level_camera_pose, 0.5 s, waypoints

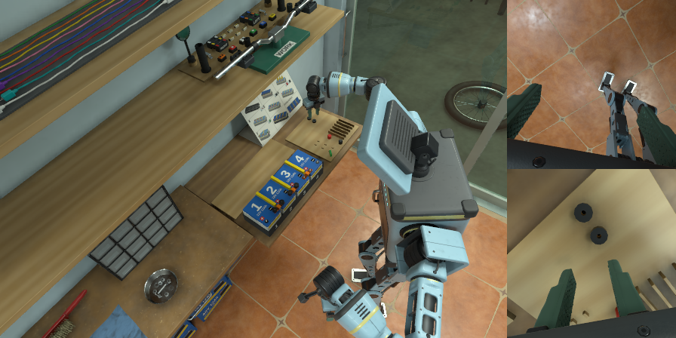R 147 1373 1394, 0 100 -2, 91 1 41, 36. L 80 1244 341, 0 100 0, -5 0 100, 104. Base. Camera 1474, -11 79 60, 99 14 0
R537843598500600498591501541036 L520811335500600500495500600104 B500500500

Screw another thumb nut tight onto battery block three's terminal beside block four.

R538851605499600499583501555036
